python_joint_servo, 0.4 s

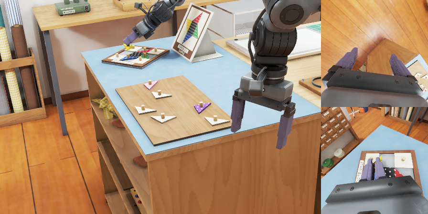R joints 22 72 -90 80 26 -34 -66, 391 -638 83, 65 -46 -61, -61 -79 -6, 11. L joints 16 73 -35 102 -67 -21 -42, 387 455 179, 13 -2 -99, 55 -83 9, 94. Torso joints 665. Base. Camera 815 1188 653, -26 -86 -43, -95 32 -7
right.servo_j([0.390, 1.260, -1.573, 1.393, 0.462, -0.596, -1.159])
right.gripper.move(0.011)
left.servo_j([0.271, 1.267, -0.618, 1.777, -1.164, -0.365, -0.734])
left.gripper.move(0.094)
torso.move(0.665)
base.move(0.000, 0.000, 0.000)

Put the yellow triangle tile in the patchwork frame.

right.servo_j([0.356, 1.220, -1.559, 1.208, 0.440, -0.484, -1.053])
right.gripper.move(0.000)
